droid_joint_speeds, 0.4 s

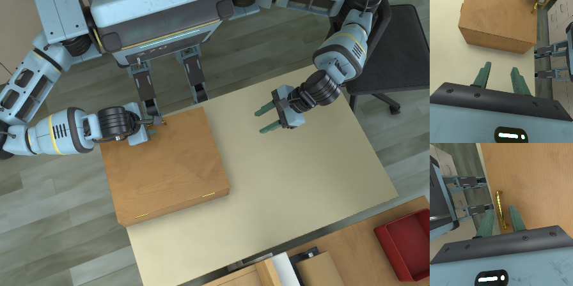R joints 104 55 -78 137 103 -76 -4, 305 -129 939, -22 38 -90, 97 -4 -26, 34. L joints 112 64 -82 117 121 -66 -49, 426 180 989, -10 -66 -75, -99 11 4, 44. Torso joints 404. Base. Camera 786 -108 2017, -32 13 -94, 34 94 1

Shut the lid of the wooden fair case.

[0.22, 0.13, 0.27, -0.12, 0.46, -0.27, -0.15, 0.54, 0.00, 0.00, 0.00, 0.00, 0.00, 0.00, 0.00, 0.60, 0.000, 0.000, 0.000, 0.000]
